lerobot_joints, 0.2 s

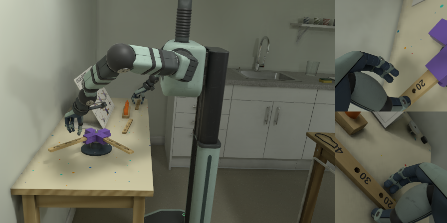R joints 130 121 44 61 47 -17 -138, 228 -664 12, 2 1 -100, 100 -7 2, 37, tips 12 15 104, 20 64 105, 5 64 105, -9 33 55. L joints 107 44 47 111 22 12 -73, 492 142 118, 0 1 -100, -74 67 0, 34, tips 12 -16 104, 20 -63 106, 5 -63 105, -8 -34 56. Torso joints 795. Base. Camera 245 1347 620, -11 -94 -31, -99 9 7
{"right_j1.pos": 130.4, "right_j2.pos": 120.6, "right_j3.pos": 43.6, "right_j4.pos": 61.0, "right_j5.pos": 47.1, "right_j6.pos": -17.4, "right_j7.pos": -137.8, "right_grip.pos": 46, "right_thumb_x.pos": 12.3, "right_thumb_y.pos": 14.8, "right_thumb_z.pos": 104.1, "right_index_x.pos": 19.8, "right_index_y.pos": 64.2, "right_index_z.pos": 105.3, "right_middle_x.pos": 4.9, "right_middle_y.pos": 64.2, "right_middle_z.pos": 105.3, "right_ring_x.pos": -8.7, "right_ring_y.pos": 33.5, "right_ring_z.pos": 55.3, "left_j1.pos": 107.2, "left_j2.pos": 43.8, "left_j3.pos": 46.5, "left_j4.pos": 110.8, "left_j5.pos": 21.5, "left_j6.pos": 11.8, "left_j7.pos": -72.9, "left_grip.pos": 43, "left_thumb_x.pos": 12.2, "left_thumb_y.pos": -15.8, "left_thumb_z.pos": 104.2, "left_index_x.pos": 20.2, "left_index_y.pos": -62.8, "left_index_z.pos": 105.8, "left_middle_x.pos": 4.8, "left_middle_y.pos": -62.7, "left_middle_z.pos": 105.5, "left_ring_x.pos": -8.0, "left_ring_y.pos": -33.7, "left_ring_z.pos": 55.6, "t1.pos": 795.3, "forward.pos": 0.0, "left.pos": 0.0, "turn_left.pos": 0.0}

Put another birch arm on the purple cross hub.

{"right_j1.pos": 130.6, "right_j2.pos": 120.6, "right_j3.pos": 43.3, "right_j4.pos": 60.8, "right_j5.pos": 47.0, "right_j6.pos": -17.5, "right_j7.pos": -137.9, "right_grip.pos": 28, "right_thumb_x.pos": 12.3, "right_thumb_y.pos": 23.4, "right_thumb_z.pos": 104.1, "right_index_x.pos": 19.8, "right_index_y.pos": 55.4, "right_index_z.pos": 105.4, "right_middle_x.pos": 4.9, "right_middle_y.pos": 55.5, "right_middle_z.pos": 105.3, "right_ring_x.pos": -8.8, "right_ring_y.pos": 33.5, "right_ring_z.pos": 55.4, "left_j1.pos": 107.2, "left_j2.pos": 43.7, "left_j3.pos": 46.6, "left_j4.pos": 110.8, "left_j5.pos": 21.6, "left_j6.pos": 11.7, "left_j7.pos": -72.9, "left_grip.pos": 44, "left_thumb_x.pos": 12.4, "left_thumb_y.pos": -15.6, "left_thumb_z.pos": 104.2, "left_index_x.pos": 20.2, "left_index_y.pos": -62.9, "left_index_z.pos": 105.8, "left_middle_x.pos": 4.7, "left_middle_y.pos": -62.8, "left_middle_z.pos": 105.4, "left_ring_x.pos": -8.1, "left_ring_y.pos": -33.8, "left_ring_z.pos": 54.9, "t1.pos": 795.2, "forward.pos": 0.0, "left.pos": 0.0, "turn_left.pos": 0.0}
